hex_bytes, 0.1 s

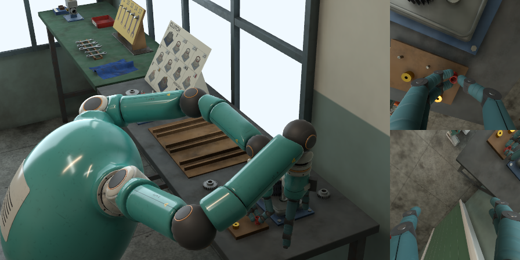R 203 845 1061, 0 100 1, 37 -1 93, 126, tips 0 -75 146, 12 74 147, -12 74 147. L 147 1030 1322, 0 100 0, 69 0 -73, 6, tips 0 12 145, 12 -11 147, -12 -11 147. Base. Camera 1070, -2 49 87, 100 4 0

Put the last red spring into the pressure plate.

8008008008008008000008008008008008008008008008008008007CE800800800FFF800800800800800800800800800800800800
